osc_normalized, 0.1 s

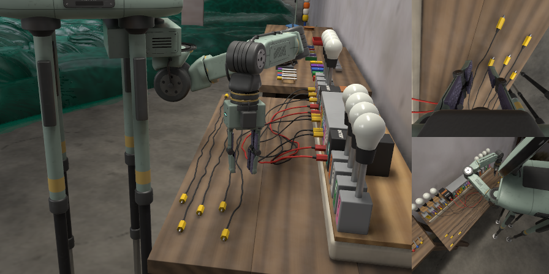R 294 -449 126, -1 -6 -100, -100 9 0, 34. Base. Camera -55 -1389 588, 25 90 -37, 97 -26 2

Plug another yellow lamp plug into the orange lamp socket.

[-0.071, -0.091, -0.070, -0.005, 0.005, -0.096, 0.44, 0.000, 0.000, 0.000]
